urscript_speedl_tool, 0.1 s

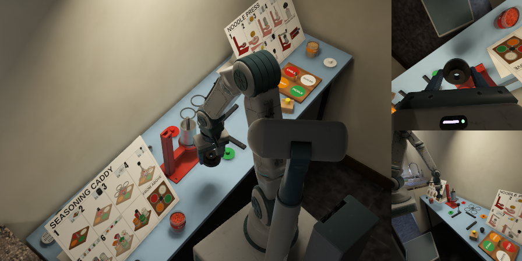R 15 1419 1016, 0 100 0, -92 0 -38, 66. Base. Camera 1586, -2 78 62, 100 3 0

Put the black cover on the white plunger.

speedl(in_tool([-0.039, -0.021, -0.089, 0.00, -0.01, -1.69]), a=5)
rq_move(123)
set_base([0.000, 0.000, 0.00])
